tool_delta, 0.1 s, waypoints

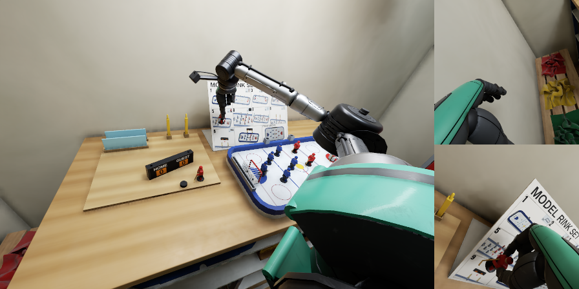R 50 266 614, 17 98 3, -10 -1 100, 7, tips 15 33 124, 15 64 125, 7 44 63, -10 42 56, -22 42 51. L -503 205 -245, 0 100 0, 71 0 -70, 96, tips 15 12 123, 21 -106 124, 4 -106 125, -13 -107 122, -28 -104 102. Base. Head -46 29. Camera 438, 6 56 82, 99 -10 0

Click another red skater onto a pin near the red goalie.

R376479521500500499493t502513496i502486496m500500500r500502499l500500500 L500500500 B500500500 E501500
